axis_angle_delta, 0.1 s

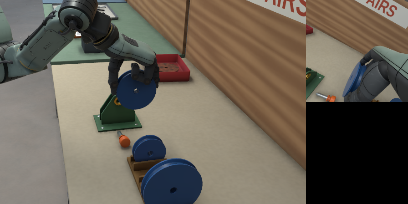R 585 -237 198, 5 20 -98, 98 20 9, 60, tips 20 3 149, 20 108 150, 8 54 76, -14 52 67. Base. Camera 548 -1141 589, 8 90 -43, 100 -7 4

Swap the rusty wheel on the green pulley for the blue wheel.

position: -1.4 4.9 -0.1; rotation: 0.81 0.37 0.45 0.6; gripper: 4.4; thumb: 0.1 2.8 -0.1; index: 0.2 -2.8 -0.1; middle: 0.0 0.0 0.0; ring: 0.0 0.0 0.0
base: 0.0 0.0 0.0
